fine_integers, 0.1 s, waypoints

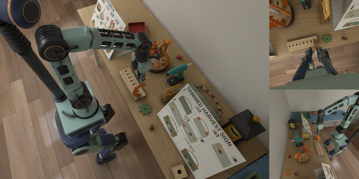R 367 -23 212, 1 0 -100, 3 -100 0, 18. Base. Camera 89 -495 1061, 22 43 -87, 89 -45 0
36681,-2297,21156,31400,533,101,1801,0,0,0

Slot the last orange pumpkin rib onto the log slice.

35899,-2764,19337,31367,41,-52,1712,39,40,3
